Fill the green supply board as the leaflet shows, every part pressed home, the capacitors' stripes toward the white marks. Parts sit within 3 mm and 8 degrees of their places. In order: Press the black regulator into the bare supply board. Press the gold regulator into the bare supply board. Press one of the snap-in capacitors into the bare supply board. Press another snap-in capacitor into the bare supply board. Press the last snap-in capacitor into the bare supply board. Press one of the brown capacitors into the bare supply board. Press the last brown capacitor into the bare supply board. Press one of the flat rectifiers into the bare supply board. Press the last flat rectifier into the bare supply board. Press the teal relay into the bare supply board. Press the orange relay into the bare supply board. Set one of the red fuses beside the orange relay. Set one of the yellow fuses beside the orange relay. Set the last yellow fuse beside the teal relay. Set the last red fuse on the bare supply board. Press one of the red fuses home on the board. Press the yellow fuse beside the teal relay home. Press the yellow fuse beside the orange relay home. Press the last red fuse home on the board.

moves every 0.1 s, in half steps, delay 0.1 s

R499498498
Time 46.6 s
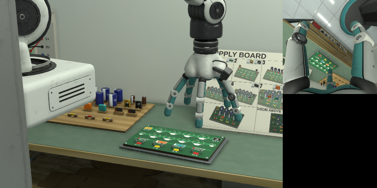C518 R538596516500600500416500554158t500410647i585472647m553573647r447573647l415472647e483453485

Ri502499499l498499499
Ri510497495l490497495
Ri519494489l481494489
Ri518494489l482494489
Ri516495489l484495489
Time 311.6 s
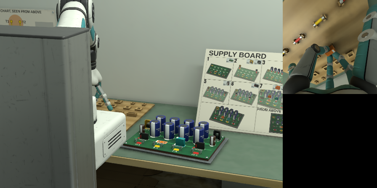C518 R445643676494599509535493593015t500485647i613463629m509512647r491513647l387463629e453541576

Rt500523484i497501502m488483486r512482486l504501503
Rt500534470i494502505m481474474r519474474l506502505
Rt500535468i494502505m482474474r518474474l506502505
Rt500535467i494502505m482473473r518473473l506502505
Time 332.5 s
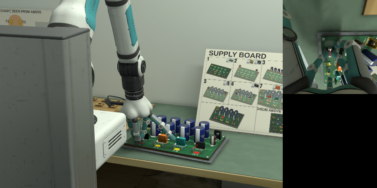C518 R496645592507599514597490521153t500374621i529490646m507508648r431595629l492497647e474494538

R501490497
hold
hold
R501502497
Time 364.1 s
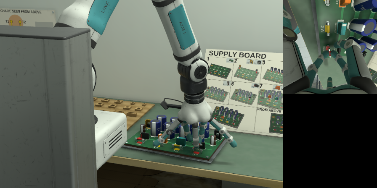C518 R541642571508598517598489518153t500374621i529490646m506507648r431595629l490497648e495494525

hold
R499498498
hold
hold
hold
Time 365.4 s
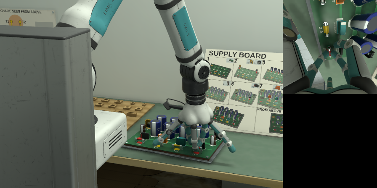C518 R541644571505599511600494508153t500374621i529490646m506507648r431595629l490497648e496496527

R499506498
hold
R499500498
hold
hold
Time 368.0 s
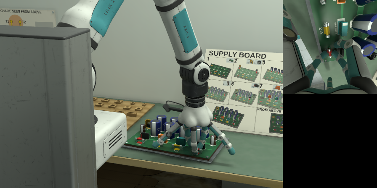C518 R541646571505599511600494508156t500374621i529490646m509512650r431595629l485496648e497497528

Rm501503500l499500499
Rm501503500l501500499
Rt500503503m498498497
R499494498
R499488498m498497497
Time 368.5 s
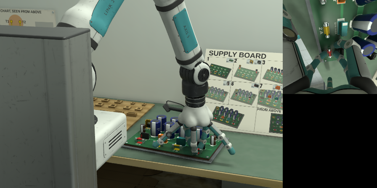C518 R541646571505599511600494508158t500375622i529490646m510515650r431595629l484495647e497497528

R499482498
R499476498
R499458498
R500442500
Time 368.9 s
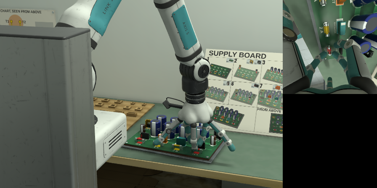C518 R541642571505599511599494508153t500378625i529490646m508511647r431595629l484495647e495495526

R499450498
R499468498
R500486500
hold
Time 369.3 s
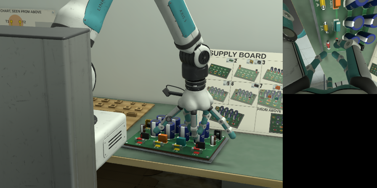C518 R541632571505599511600494508153t500378625i529490646m508511647r431595629l484495647e490491521

R501498497
hold
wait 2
Rt500507507i500500501m501500501r502497503
Rt500531522i498502503m502502503r514482516l498501503
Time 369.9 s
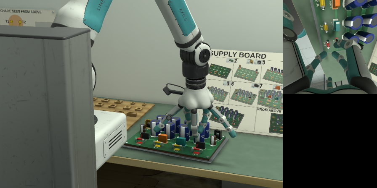C518 R541632571505599511600494508153t500378625i529490646m508511647r431595629l484495647e490491521

Rt500564531i497504507m503505506r535455527l495503505
Rt500592522i496505507r547440524l488503508
Rt500607494i496505505m503506505r542446513l494503504
Rt500588475l500503501
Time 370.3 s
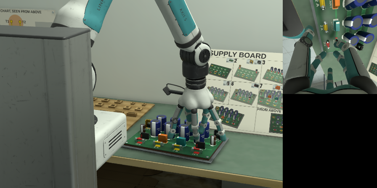C518 R541632571505599511600494508089t500436656i529493653m511516652r458560654l478497653e490491521

Ri498502501m502503502l500501500
Rt500516490i498501499m501500500r506493498l500501500
Rt500499500i492501492m496494492r506490492l505500493
Rt500488508i495498476m498497476r503492475l504497477
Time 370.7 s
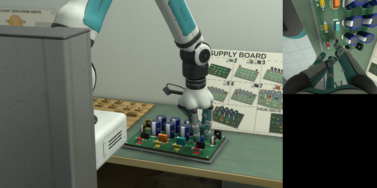C518 R541632571505599511600494508035t500522633i526496655m514520655r484526656l475499654e490491521

Rt500484510i498497460m500500461r501495459l502495461
Rt500482511i507495462m506508462r495504460l493493462
Rt500484510i510495476r497506476l490494476
Rt500492504m502505491r498505492
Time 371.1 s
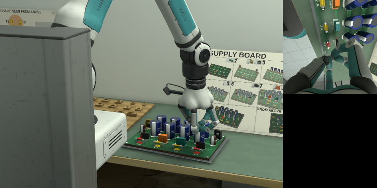C518 R541632571505599511600494508017t500509642i518495618m513515620r487516620l482496619e490491521

Rt500497501i504498497m502503497r498503497l496498497
Rr499502497
R499496498501502502500
R499492498502504504500m500501499
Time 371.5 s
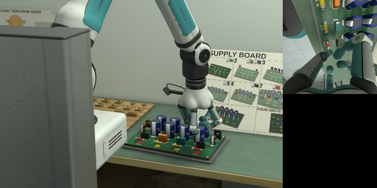C518 R541632571505599511600494508020t500501646i525492608m516521609r485521609l475492608e490491521

R501490497504514507500
R503494496506528515500
R504506495506538524500
R504520495506546529500
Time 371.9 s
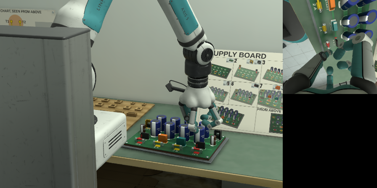C518 R541631571500599513600501497020t500500646i525492608m516522608r484522608l474492608e491491520

R504532495504546529500
R504542495502538526500
R503540496502526517500
R501526497502514508500
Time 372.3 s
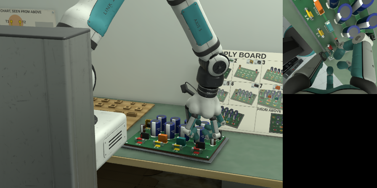C518 R542639571483597519590523463020t500500646i525492608m516522608r484522608l474492608e502498523

R499514498502506504500
R499510498
R499510498
R499510498
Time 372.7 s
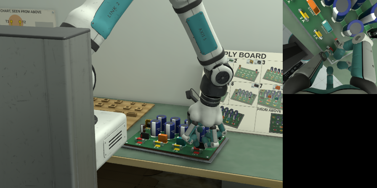C518 R542642571481596521588526459020t500500646i525492608m516522608r484522608l474492608e504500524

R499512498
R499516498
R499520498
R499520498
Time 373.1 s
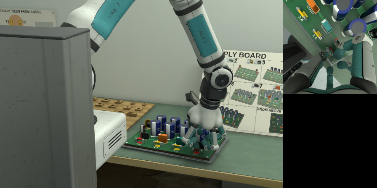C518 R542644571481596521588526460021t500501646i525492608m516522608r484522608l474492608e505501524

R499522498t500499501
Rt500498501
Rt500498502
hold
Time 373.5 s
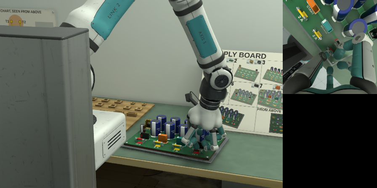C518 R542644571481596521588526460021t500501646i525492608m516522608r484522608l474492608e505501525

Rt500497502
R500516500
R500504500
R498492501
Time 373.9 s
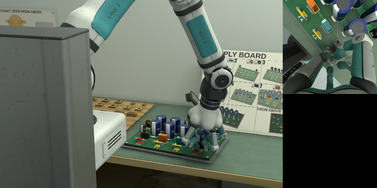C518 R542644571481596521588526460021t500501646i525492608m516522608r484522608l474492608e505501524

R497482499t500497501
R497476499t500499500
R495476498t500501499
R484480504
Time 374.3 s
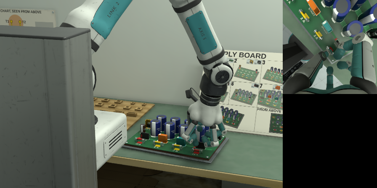C518 R542641571481596521588526460021t500498647i525492608m516522608r484522608l474492608e503499523

R464488514
R448498525t500501500
R440504529
R446508521
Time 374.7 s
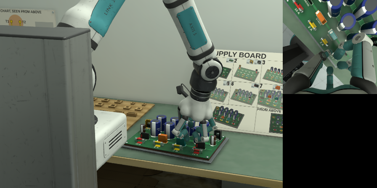C518 R531639576481596520588526460020t500500647i525492608m516522608r484522608l474492608e497496525

R468510512
R487510505
R496512500
R499512498
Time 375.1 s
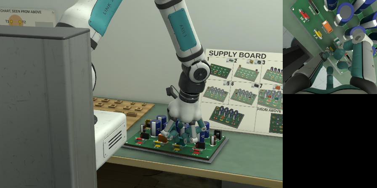C518 R527642578481596520588526459020t500500647i525492608m516522608r484522608l474492608e496496527

R499512498
R501512497
R501516497
R499520498
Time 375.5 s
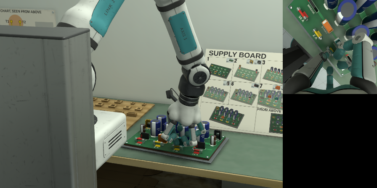C518 R527644578481596521588526460020t500500647i525492608m516522608r484522608l474492608e498498528

R500520500
R502522499
Rt500498501
hold
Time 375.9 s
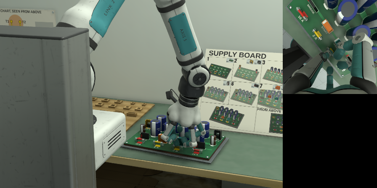C518 R527644578481596521588526460021t500501646i525492608m516522608r484522608l474492608e498498529

hold
R502508499t500498501
R500496500
R500486500t500498501
R499476498t500499500
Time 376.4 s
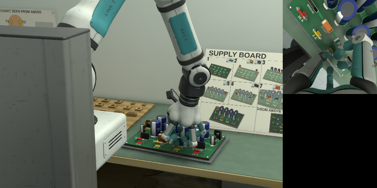C518 R527644578481596521588526460021t500500647i525492608m516522608r484522608l474492608e498498528

R497474499
R491478500t500501500
R474486511t500501500
R456494520
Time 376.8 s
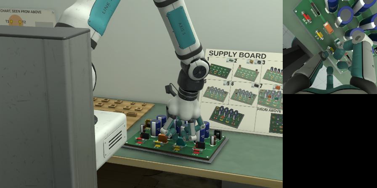C518 R526639578481596521588526460021t500499647i525492608m516522608r484522608l474492608e495495526

R441502526
R440504527
R457508518
R479512507
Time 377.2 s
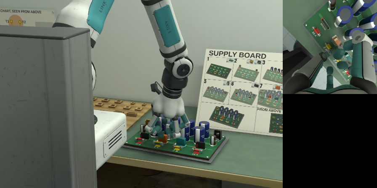C518 R514640584481596520588526460020t500500647i525492608m516522608r484522608l474492608e490494529

R492512502
R497512499
R501512497
R501512497
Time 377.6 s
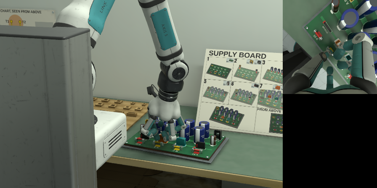C518 R512643585481596520588526460020t500500647i525492608m516522608r484522608l474492608e490495531

R501512497
R501518497
R502520499
R502522499
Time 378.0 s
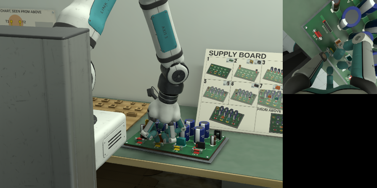C518 R512644585481596521588526460021t500501646i525492608m516522608r484522608l474492608e491496532

hold
hold
R502508499
R502496499t500498501
R500486500
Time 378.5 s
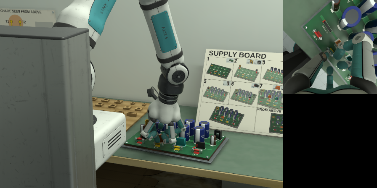C518 R512644585481596521588526460021t500500646i525492608m516522608r484522608l474492608e491496532

R499478498t500499500
R497474499
R493478499t500501500
R475486508t500501500
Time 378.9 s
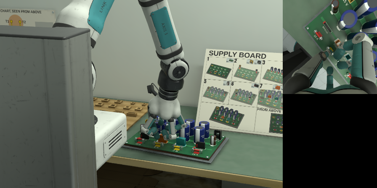C518 R512641585481596521588526460021t500499647i525492608m516522608r484522608l474492608e489494530

R456494520
R444500527
R441504526
R457510518
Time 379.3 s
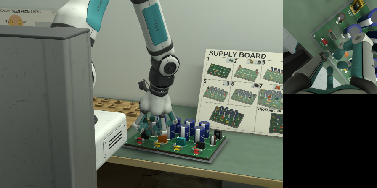C518 R503639589481596520588526459020t500500647i525492608m516522608r484522608l474492608e484493531

R479512507
R494512501
R499512498
R501510497
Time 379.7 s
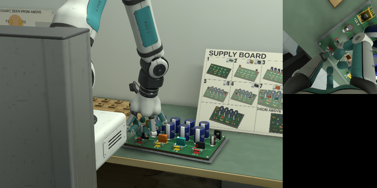C518 R497642592481596520588526460020t500500647i525492608m516522608r484522608l474492608e482494534

R501510497
R499514498
R499518498
R501520497t500499500
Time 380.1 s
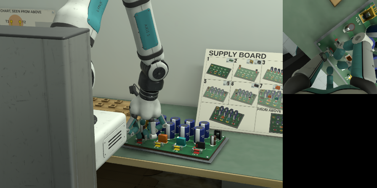C518 R497644592481596521588526460021t500501646i525492608m516522608r484522608l474492608e483495536

R501520497
Rt500498501
R503520496t500498501
hold
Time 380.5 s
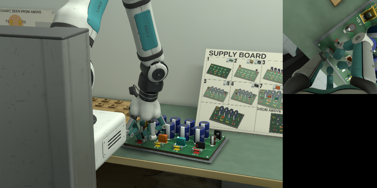C518 R497644592481596521588526460021t500501645i525492608m516522608r484522608l474492608e483496536

Rt500497502
R501518497
R501508497
R501496497
R499486498
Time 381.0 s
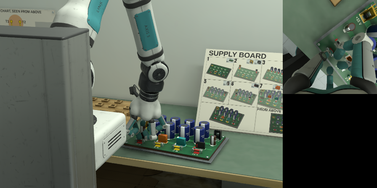C518 R497644592481596521588526460020t500500646i525492608m516522608r484522608l474492608e483496536

R499478498
R501474497t500501499
R501470497
R503452496499494498500
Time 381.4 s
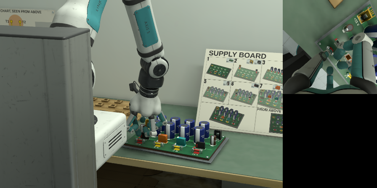C518 R497640592481596521588526460021t500499647i525492608m516522608r484522608l474492608e482493533

R503430494500486496500
R508418485503470492500
R512418476504450487500
R516428469504434482500
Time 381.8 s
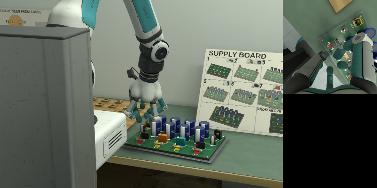C518 R498627590482597519593523471020t500500646i525492608m516522608r484522608l474492608e476487524

R517442467503426480500
R518466466502422481500
R520488465502420483500
R520498465501420484500
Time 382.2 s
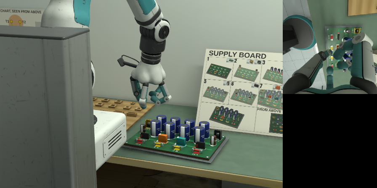C518 R502614583487598514597509524020t500500646i525492608m516522608r484522608l474492608e470482513

R518498466499422485500
R517498464499422485500
R519500463497420486500
R519500463496420488500
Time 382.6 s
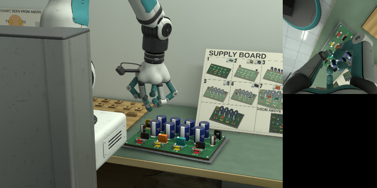C518 R506614576493599508566499575020t500500646i525492608m516522608r484522608l474492608e469481510

R518500466494420489500
R516498469494428489500
R513500473495438494500
R510504481495458496500
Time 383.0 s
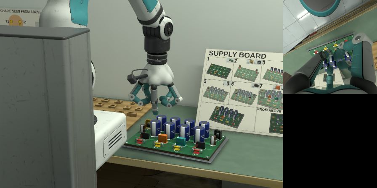C518 R510614569498600502513498599020t500500646i525492608m516522608r484522608l474492608e468481508

R506508490498480496500
R502506495499492498500
hold
hold
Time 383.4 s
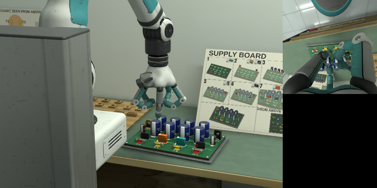C518 R511616566500600500492500600020t500500646i525492608m516522608r484522608l474492608e469481508

hold
Rt500496502i501500504m501501504r499501504l499500504
Rt500474509i509497521m506508521r494508521l491497521
Rt500442509i532490537m520527537r480527537l468490537
Rt500428502i548485534m529540534r471540534l452484534
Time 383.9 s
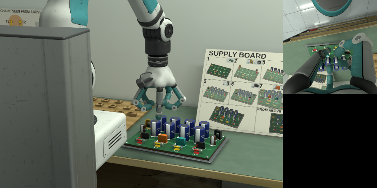C518 R511616566500600499492501600036t500485652i529490621m518525621r482526621l471490621e469481508

Rt500440494i551484518m531542518r469542518l450484518
Rt500462490i533489503r480528503l467489503
Rt500482493i516495498m510514498r490513498l484495498
hold
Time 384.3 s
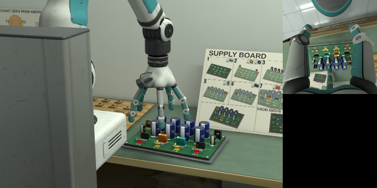C518 R511616566500600499492501600157t500415649i583473648m551570648r449570648l418473648e469481508

hold
hold
hold
hold
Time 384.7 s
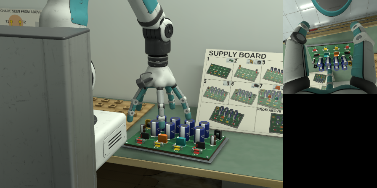C518 R511616566500600499492501600158t500410646i585473647m553573647r447572647l415472647e469481508

hold
hold
hold
hold
